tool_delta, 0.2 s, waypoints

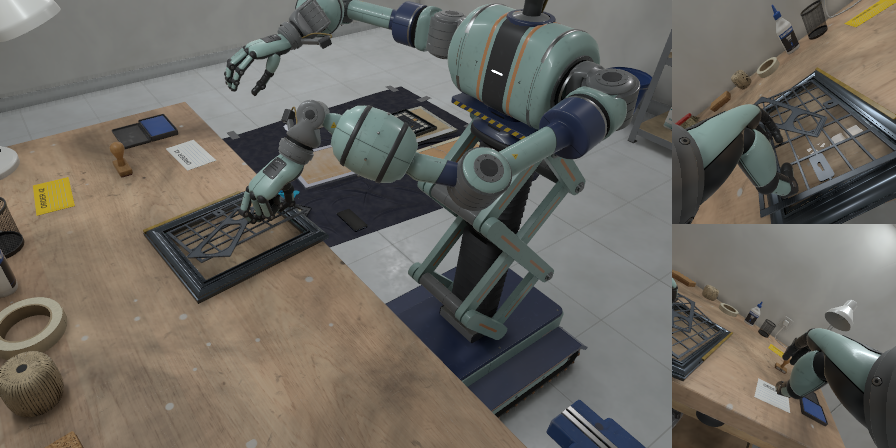R -193 514 1144, -36 90 -22, -77 -43 -47, 41, tips 13 37 124, 21 93 125, 3 93 125, -12 94 122. L -126 631 809, 2 100 3, 78 -3 62, 22, tips 17 -21 107, 18 -71 109, 6 -46 63, -10 -43 56. Camera 682, 0 62 78, 100 0 0

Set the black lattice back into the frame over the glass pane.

R500500500500500500499t500501501i500500500r499500500 L496500513500500500485t501485495i502516493m500500500r500500500
